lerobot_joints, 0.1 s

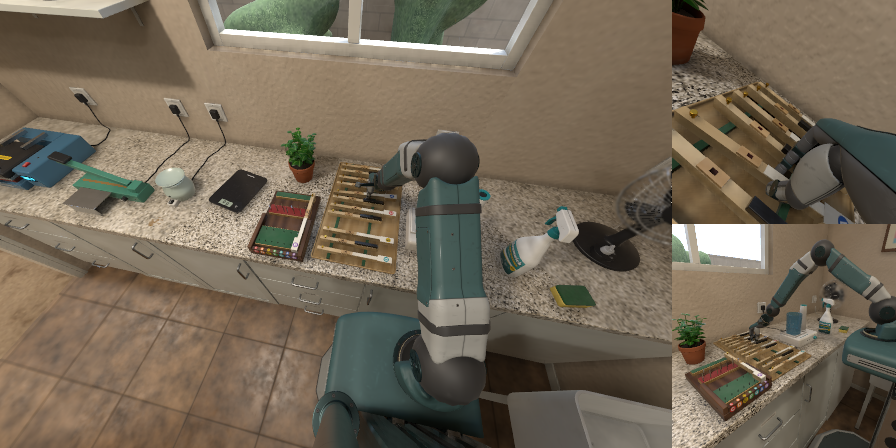R joints -13 47 98 -2 14, 669 161 35, -1 15 -99, 100 3 0, 2, tips 15 33 125, 16 57 126, 6 43 74. Torso joints 698. Base. Head 10 56. Camera 10 185 757, 55 10 -83, 17 -98 0
{"j1.pos": -12.7, "j2.pos": 46.9, "j3.pos": 97.5, "j4.pos": -2.1, "j5.pos": 14.1, "grip.pos": 2, "thumb_x.pos": 15.0, "thumb_y.pos": 33.2, "thumb_z.pos": 124.6, "index_x.pos": 15.9, "index_y.pos": 57.4, "index_z.pos": 125.8, "middle_x.pos": 6.1, "middle_y.pos": 43.4, "middle_z.pos": 73.8, "t1.pos": 697.7, "forward.pos": 0.0, "left.pos": 0.0, "turn_left.pos": 0.0, "pan.pos": 10.0, "tilt.pos": 56.0}

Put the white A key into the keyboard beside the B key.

{"j1.pos": -12.8, "j2.pos": 46.3, "j3.pos": 97.7, "j4.pos": -1.7, "j5.pos": 14.2, "grip.pos": 0, "thumb_x.pos": 16.0, "thumb_y.pos": 44.2, "thumb_z.pos": 121.6, "index_x.pos": 17.7, "index_y.pos": 46.9, "index_z.pos": 122.1, "middle_x.pos": 6.1, "middle_y.pos": 43.4, "middle_z.pos": 71.3, "t1.pos": 697.7, "forward.pos": 0.0, "left.pos": 0.0, "turn_left.pos": 0.0, "pan.pos": 10.0, "tilt.pos": 56.0}
